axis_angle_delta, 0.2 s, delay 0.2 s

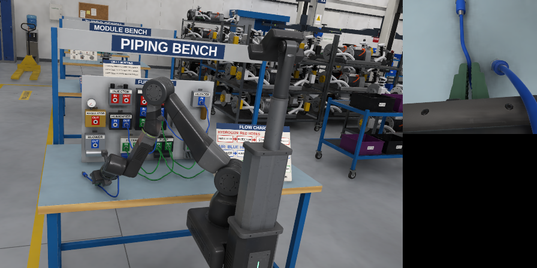R 462 464 21, 69 23 -68, 32 -95 0, 4. Base. Camera -1044 588 753, 89 -35 -30, -34 -93 11

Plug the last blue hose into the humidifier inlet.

position: -0.2 -0.1 -0.2; rotation: 0.15 0.02 0.99 2.9; gripper: 0.0
base: 0.0 0.0 0.0
